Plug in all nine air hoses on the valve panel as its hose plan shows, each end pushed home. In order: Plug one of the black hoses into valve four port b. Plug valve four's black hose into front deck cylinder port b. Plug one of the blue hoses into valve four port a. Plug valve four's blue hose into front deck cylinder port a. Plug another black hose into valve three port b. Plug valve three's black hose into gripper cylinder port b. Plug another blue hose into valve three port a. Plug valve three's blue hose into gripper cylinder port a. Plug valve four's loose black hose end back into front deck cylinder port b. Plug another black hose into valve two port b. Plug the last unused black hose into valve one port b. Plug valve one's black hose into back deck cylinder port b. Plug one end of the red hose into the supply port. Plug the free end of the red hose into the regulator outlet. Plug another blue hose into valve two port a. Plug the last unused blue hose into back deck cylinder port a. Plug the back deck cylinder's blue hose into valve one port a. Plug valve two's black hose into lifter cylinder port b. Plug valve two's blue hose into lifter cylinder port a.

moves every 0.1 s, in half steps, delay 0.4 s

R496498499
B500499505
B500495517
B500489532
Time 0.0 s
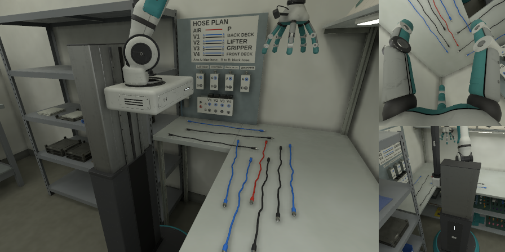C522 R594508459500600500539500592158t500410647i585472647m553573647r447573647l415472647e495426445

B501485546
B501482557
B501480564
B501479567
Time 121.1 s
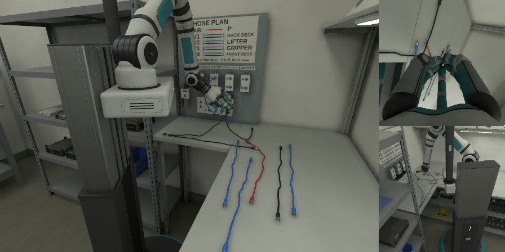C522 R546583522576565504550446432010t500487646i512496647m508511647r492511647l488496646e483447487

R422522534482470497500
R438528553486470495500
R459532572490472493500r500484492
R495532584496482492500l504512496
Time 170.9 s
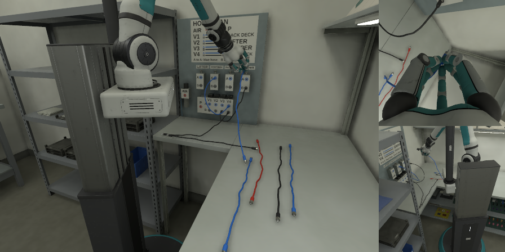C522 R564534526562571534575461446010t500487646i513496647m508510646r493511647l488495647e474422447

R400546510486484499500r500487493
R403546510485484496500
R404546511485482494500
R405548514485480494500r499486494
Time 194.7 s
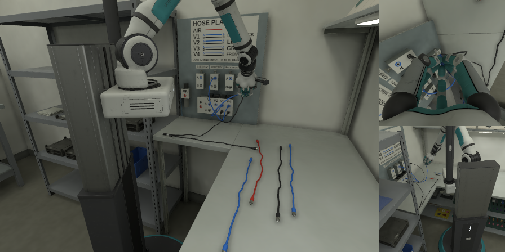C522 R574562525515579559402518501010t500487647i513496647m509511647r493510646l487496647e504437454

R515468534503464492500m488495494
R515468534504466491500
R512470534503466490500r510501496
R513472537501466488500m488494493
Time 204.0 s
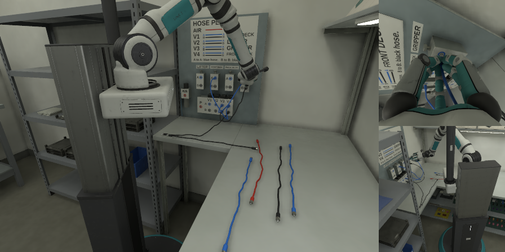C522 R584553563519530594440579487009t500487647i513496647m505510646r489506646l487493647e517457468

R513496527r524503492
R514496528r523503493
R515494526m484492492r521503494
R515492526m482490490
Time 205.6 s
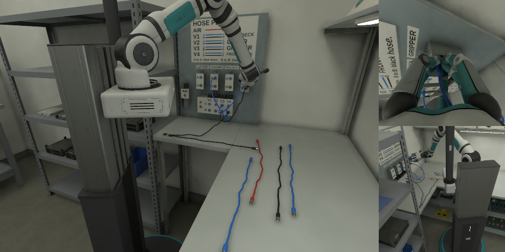C522 R586553568520529594441580488008t500487647i513496647m504507645r493514648l483495648e518459470

Rm498500500l510503495
Rm498500499r501493498l509504495
Rr502494497
Rm498498498r502494497
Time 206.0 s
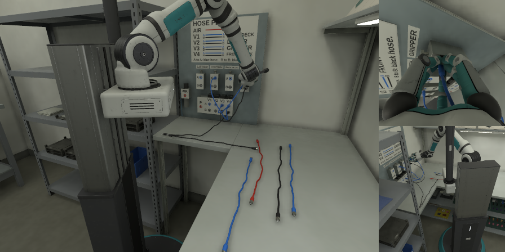C522 R586553568520529594441580488011t500487647i513496647m506511646r492514648l486494648e518459470

Rm498497498r502494497l507505496
Rr503493497
Rl507506495
R499500494m498496498r503493496
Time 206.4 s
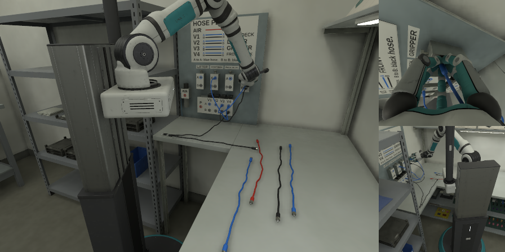C522 R586553568520529594441580488012t500487647i512496647m507512647r491512648l488494647e518459470

Rr503493496
R500500493
Rr503493496l507507496
hold
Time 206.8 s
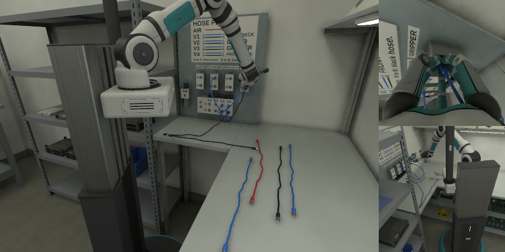C522 R586553568520529594441580488011t500487647i512496647m508512647r491512648l488494647e518459470

R495496496m496496497l506505496
Rt500501499r502498499l505505496
Ri498500499r501500500
Rl505505497
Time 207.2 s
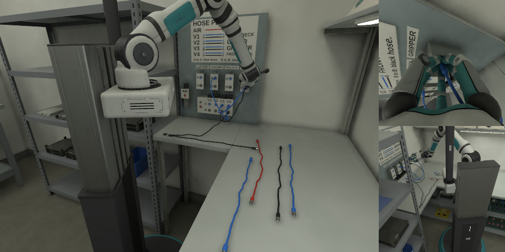C522 R587553568520529594441580488011t500487647i513496647m509511647r492510646l489497646e518459470

Rl505504497
Rt500500499i499500499r500500499l504503498
Rt500496500i503499499m497499497r498503500l500501498
R500496497t500491500i507497498m500503497r496505500l495500498
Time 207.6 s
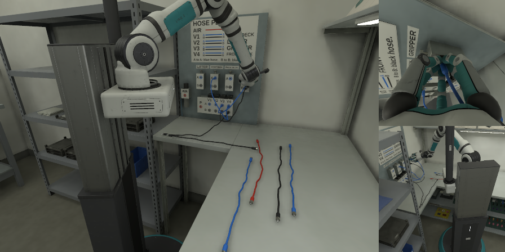C522 R587553568520529594441579488011t500487647i513496647m509511647r492511647l489498646e518459470

Rt500489500i511496498m503507497r494507500l490498498
R500494497t500489500i512496500m507511498r493509500l485495499
R499492494t500489500i511497501m509512501r493509500l485493502
R499492494t500489501m507508503l490494503
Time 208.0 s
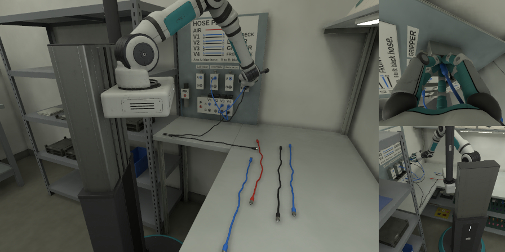C522 R587553568520529594441580488016t500483646i515495646m508512646r491514647l487498645e518459470

R499492492t500491501i504499501
R498490489t500493502
R496490485t500500501
R496490482t500503500
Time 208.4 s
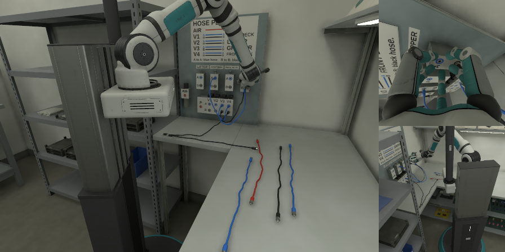C522 R587552567520529594441579488041t500472645i528491646m516523645r483523647l472492645e518458469

R495492484
hold
R498496496t500501500
hold
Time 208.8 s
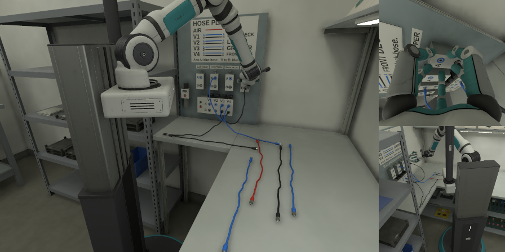C522 R587551564520529594441580488046t500467647i529491646m518525647r482524647l471490646e517456468

hold
R497484480500502500500
R500474463499506502500
R504474448495512504500
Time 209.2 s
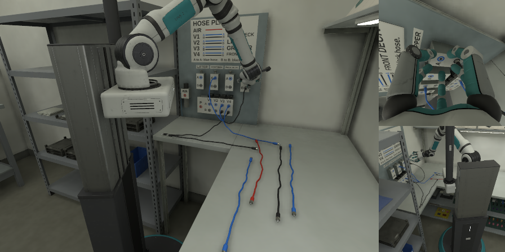C522 R587550564520529594440579488045t500469647i529491646m518525647r482524647l471490646e517456467

R509482444490516507500
R514498451485520514500
R518516459482524517500
R522524464481526516500
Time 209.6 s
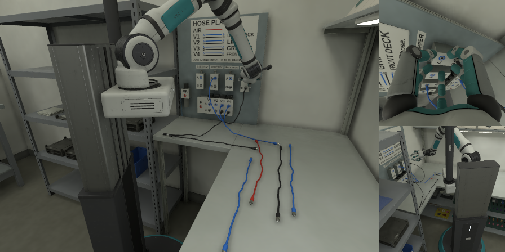C522 R588547557524531592439578490045t500469647i529491646m518525647r482524647l471490646e515450463

R521528468480526517500
R518530469481526516500
R519530472482528514500
R517532473481528516500
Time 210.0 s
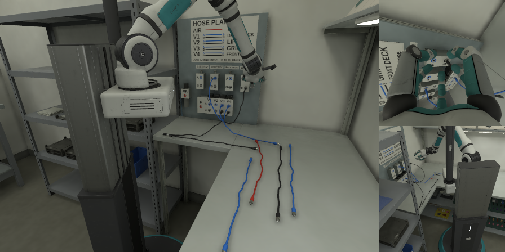C522 R593550547535546582429570492045t500469647i529491646m518525647r482524647l471490646e512446460

R517534473479528514500
R516536472480528513500
R512536474482528511500
R509536474482530511500
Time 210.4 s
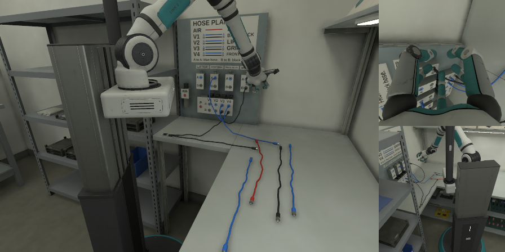C522 R597557541543559568421561497045t500469647i529491646m518525647r482524647l471490646e511445461

R506538475483530510500
R505540474483530510500
R502538474481530508500
R498540476481530508500
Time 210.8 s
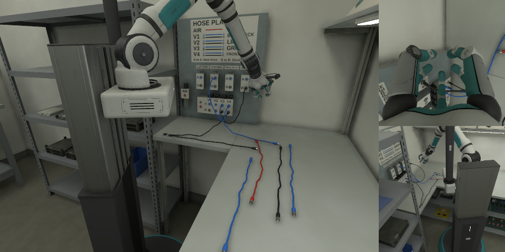C522 R602567535550574545415552508045t500469647i529491646m518525647r482524647l471490646e511448465

R495542476481530506500
R493542475481530506500
R492542477482532504500t500502500i499500500m499498500r502498500l501501500
R490544477480532503500r502498499
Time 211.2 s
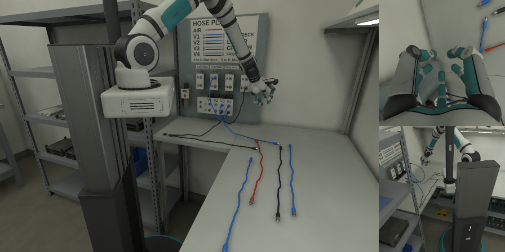C522 R603577529552582523415548521045t500469647i529491646m518525647r482524647l471490646e513453470

R488546476479530502500t500505498i494502498m496495497r504494497l506502498
R487546478480530500500t500502500i499500500m499499500r501499500l501500500
R490544477482530497500t500501500i499500500m499499500r500499500l501500500
R490536480485524496500t500503499i496501499m498496499r502497499l504501499
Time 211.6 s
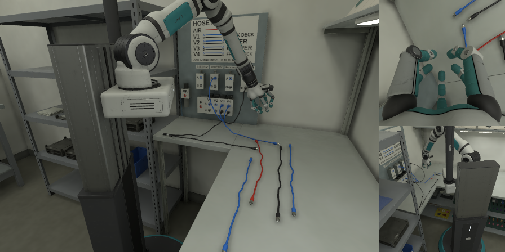C522 R602587523552586498420549534042t500471647i529491646m517524647r483523647l471491646e514461477

R492528484487520498500t500500501i501500500m501500500r500501500l499500500
R494518488490514497500t500499501i500500501m501501501l500500501
R495512494494508498500t500498501r499502501
R496504495r499501501
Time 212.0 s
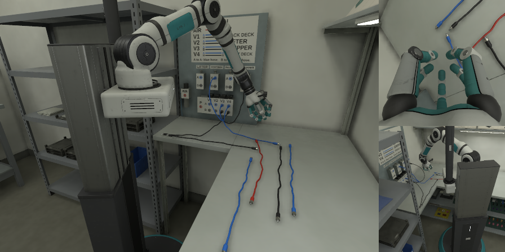C522 R599597518549583475429555543036t500473646i526491646m515521646r485521646l474492646e516472483

R496500495498502499500
hold
R498498499
R498498499
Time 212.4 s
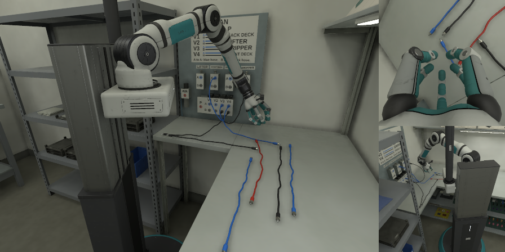C522 R599601516548581467433558546038t500473647i526491647m516522647r484522646l474492647e517478486

hold
R500500497t500502500i498501500m498498500r501499500l502501500
R506510492502500501500t500503499i497501499m498497499r502498499l503501499
R516524485t500506498i492503497m495493497r504494497l508503497
R528538479502498504500t500501500i499500500m499499500r500499500l501500500
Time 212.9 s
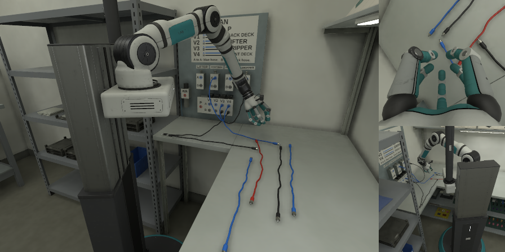C522 R599601516548581466433559546039t500473647i526491647m516522647r484522647l474492647e517478486

R536550472504498505500t500502499i496501498m498497498r502497499l504501498
R541558468504498505500t500498501i502499501m502502501r499502502l497499501
R541560468505498504500m501502501l498499501
R532552474503498502500
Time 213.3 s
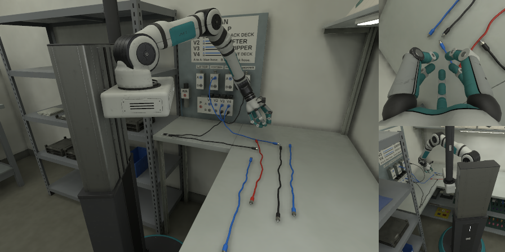C522 R603606513547582467432557546029t500477646i521493645m513518645r487518645l479493645e520483485

R520542483
R510530490503500500500
R503522492
R501514496
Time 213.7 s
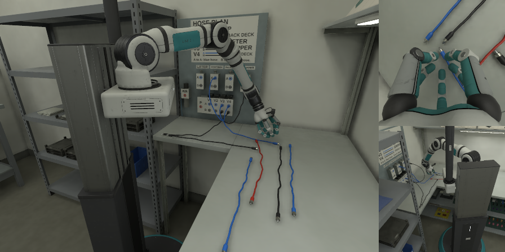C522 R612620507544584470429554546033t500475646i523492646m514519646r486520647l477492646e526495481

R500508497t500501500i499500500m499499500r501498500l501501500
R496504499t500502499i498501499m498498499r502497499l502501499
R494504501t500505498i494502497m496494497r504494497l507502497
R494504501t500506497i492503496m495493496r505493496l509503496
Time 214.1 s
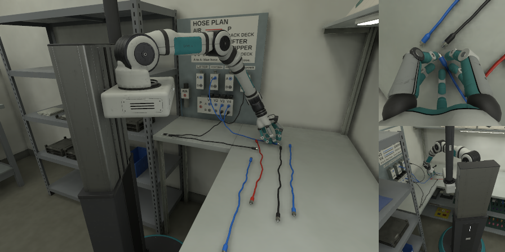C522 R614625506544585470429553547033t500475646i523492646m514520647r486520647l477492646e527500480

R494502501t500503499i495502498m497496498r503496498l505502498
R494500501t500503500i496501499m498497499r502497499l504501499
R496500499t500502500m498498499r502498499l502501499
Rt500498502i504499503m502503503r499503503l497499503
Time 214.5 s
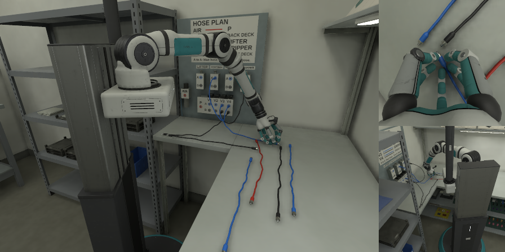C522 R613627506544585471429553547022t500479645i518494644m511515644r489515644l482494644e527502481

Rt500500502i502500503m500502503r500502503l499499503
Rt500501502i501500503m500501503r500501503
R497500498t500504501i498501501m499500502r501499502l502501501
Rt500505500i496501500m498499501r502498501l504502500
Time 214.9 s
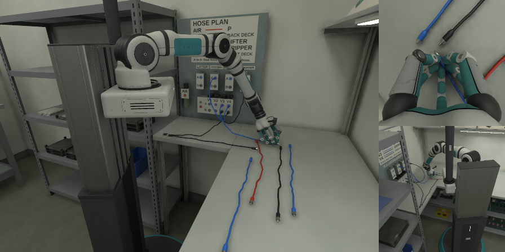C522 R613628507544585471429553547017t500482645i515495644m510512644r490512644l485495643e527503481

Rt500505500i496501500m497498501l504502500
Rt500503499i496501499m497499499r503498499l503501499
Rt500506497i492503496m494495496r506494496l508502496
Rt500507496i491503495m493493495r507493495l509503495
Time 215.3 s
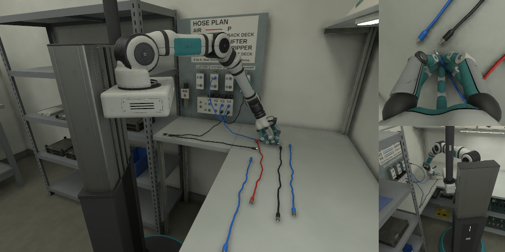C522 R612627507544585471429553547014t500484647i516495646m510511646r491511646l485495646e527502481

R498496496t500505497i494502496m494495496r506494496l507502496
R497494498t500503498i495502497m495496497l505502497
R497488500t500497502i502499502m500503501r500503501l498500502
R494482501t500499500i501500500m498500499r502500499l500501500
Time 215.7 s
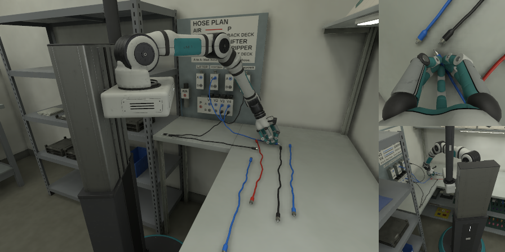C522 R612628507544585471429553547008t500489645i511496645m509509645r492509646l489496645e527503481

R492472501t500503499i496502498m495496497r505496497l505502497
R490462503t500506497i493503496m493493495r507492495l508503495
R489450504r507493495
R486444505
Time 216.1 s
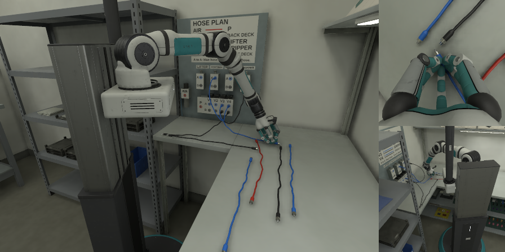C522 R612626507544585471429553547010t500488646i512496646m510510646r491510646l488496646e527502481

R488448506
R490458503t500503499i496501498m494496497r505495497l505502498
R493476500
R496488499t500503498i495502497m494495496r506495496l505502497
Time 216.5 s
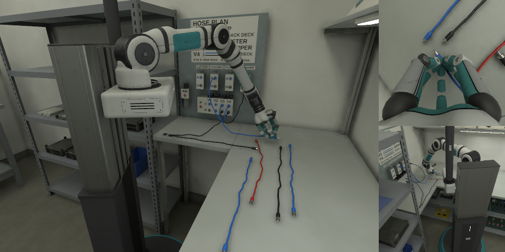C522 R610616509544585471429553547007t500489645i510497645m509509645r492509646l490497645e525491481

Rt500498501i502500502m498501501r501502501l498499501
Rm498502501
hold
Rm496500499
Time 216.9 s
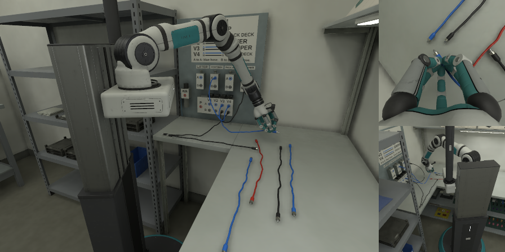C522 R609610509544585471429553547008t500489646i510497645m509509646r492509646l490497645e524486481

Rr503500499
Rm496499499
Rm496499499r503500498
Rm495499499r504499498
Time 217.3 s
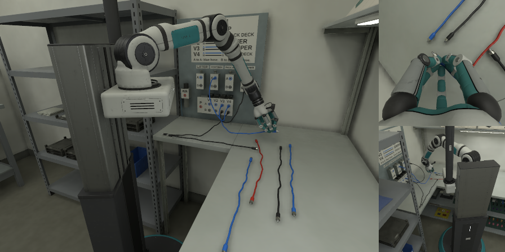C522 R609610509544585471429553547012t500487647i513496647m510512648r491511648l488496646e524486481

R496492502501496498500m495498498
R492482504504490498500r505499498
R487470510507482498500
R483462512509476494500r505498498
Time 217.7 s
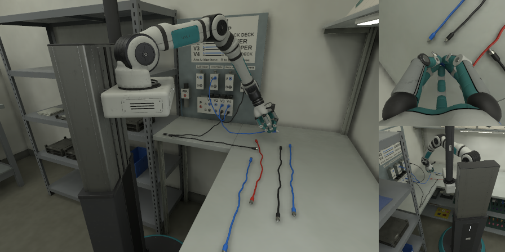C522 R609610509544585471429553547012t500487647i513496647m509512648r490512647l488496646e524486481

R481456516512474494500m495498497r506498498
R481452518515472496500
R480450520517470498500m495497497
R478450519518470499500r506498497
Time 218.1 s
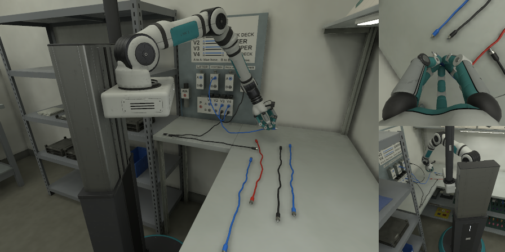C522 R607606512548585478426553541012t500487647i513496647m508511648r491511647l488496646e522480480

R478450519520470500500
R480450520522470501500m494498497r506499497
R480448520520470503500r507499498
R480448520520472503500m493498497
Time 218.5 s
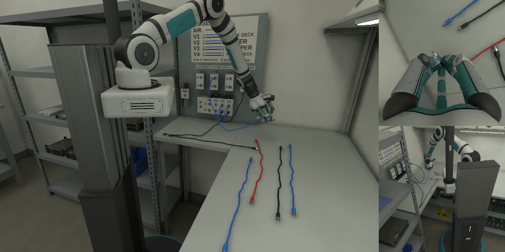C522 R603594518553584503419551529011t500487647i513496647m509511647r491511647l488496646e517463475

R482454517520474503500
R483462512515478504500
R484468511512480504500r507498497
R484462515512478507500m492497497
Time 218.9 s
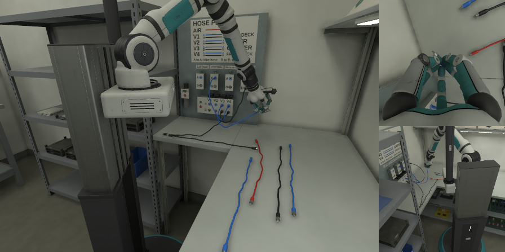C522 R599583524549583528413546517011t500487647i513496647m509511647r492510647l488496646e514453468

R481456518514474508500
R480450520514470508500
R482448521514468508500m492497496
R482446524512466507500r508499497
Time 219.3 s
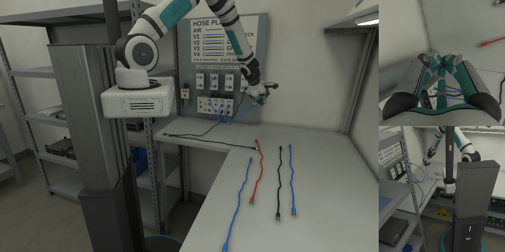C522 R595575528540581544409541506011t500487647i513496647m509511647r492510647l488496646e513448463

R482448524508466506500
R482450524505466506500m491497496
R483452527502464507500
R484454528501464506500
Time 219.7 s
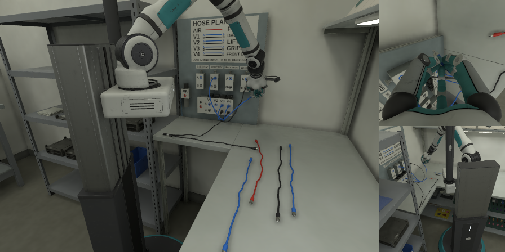C522 R591564534523577559408536488010t500487647i513496647m509510647r492510647l488496646e512445459

R483456530499466504500
R483460532495466504500
R484464538493466502500m490497495r508499496
R487482545496470499500
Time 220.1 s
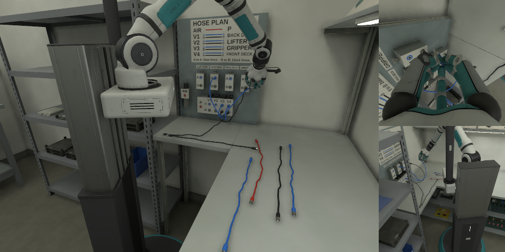C522 R587553540502577564413533464010t500487647i513496647m509511647r492510647l488496646e513446459

R489508554498476496500r509499497
R492520554501482496500r509499497
R498518543504490495500
R500512527502496497500m490497495
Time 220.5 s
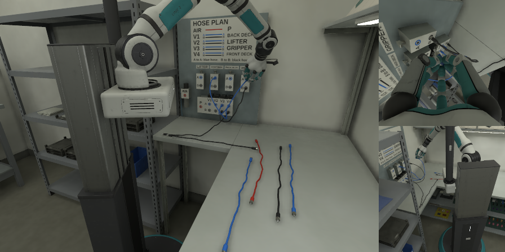C522 R583547549486580559424530442010t500487647i513496647m508511647r492510646l488496646e515450463

R501504516
R501500508
hold
R498498499m489497495r510499497
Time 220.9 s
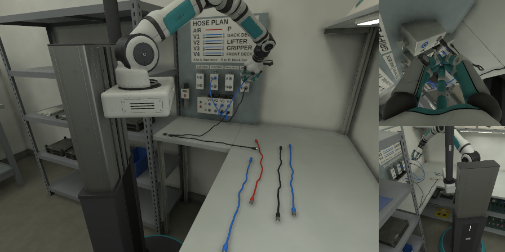C522 R583552559483580558431532435010t500487647i513496647m508511647r492510646l488496646e517458469

hold
hold
Rm489496495
hold
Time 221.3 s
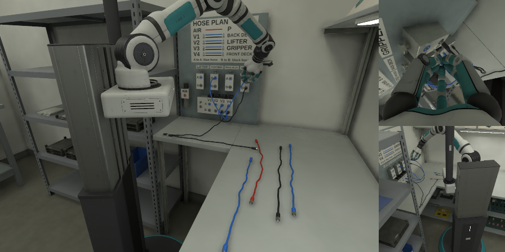C522 R583552560483580558431532435010t500487647i513496647m508511647r492510647l488496646e518459470

hold
R497496500507492498500m488496494
R496496505514484495500
R500496507516482495500
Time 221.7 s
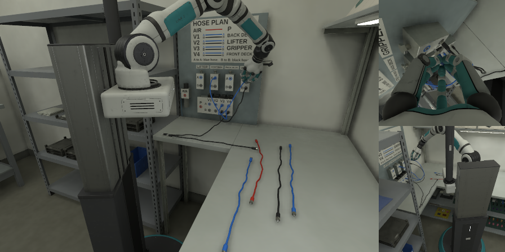C522 R583552560483580558431532435010t500487647i513496647m508511647r492510647l488496646e518459470

R501496506516482495500
R499496504
R499496502503496500500
R499494504r510499496
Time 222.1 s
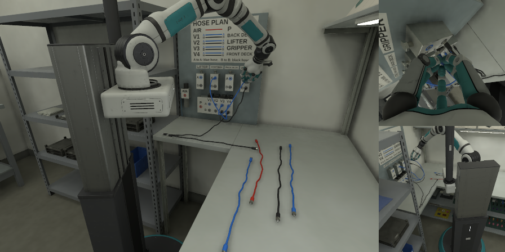C522 R583552562479575562438539432010t500487647i513496647m508511647r492510647l488496646e519461470

R500498503m487496493
R500498503
R499498504501502498500m487495493
R498498503512508494500
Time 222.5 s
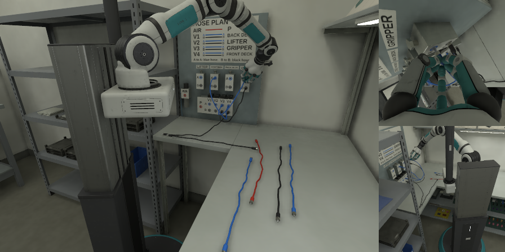C522 R584551563477573564442543430010t500487647i513496647m508511647r492510647l488496646e521463470

R497496498524516491500m487494493
R496494495530520487500r510497496
R496496495528520486500m487493492
R496498495528520486500m487492492r510496495
